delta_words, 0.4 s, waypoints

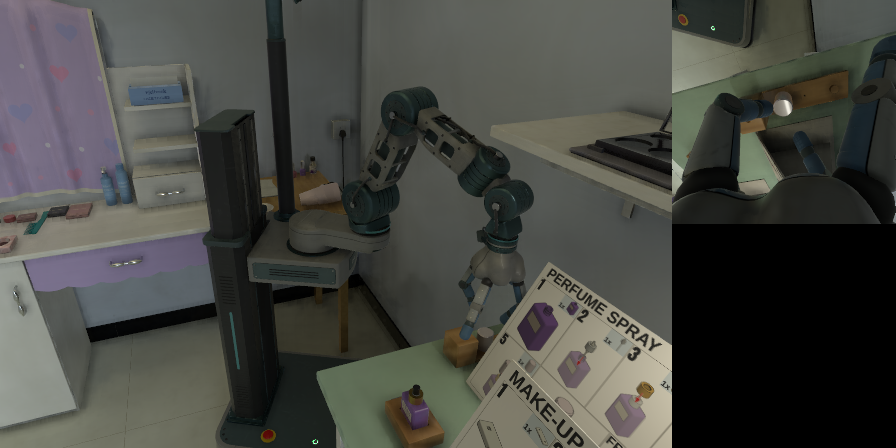R 328 619 806, 0 100 -1, 76 0 -65, 46, tips 0 -33 157, 124 0 138, 0 32 157, -124 0 139. Base. Camera 731, 0 45 89, 100 1 0

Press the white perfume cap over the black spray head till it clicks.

R left 1 down 43 tipaway 0t500500500i500500500m500500500r500500500 B500500500
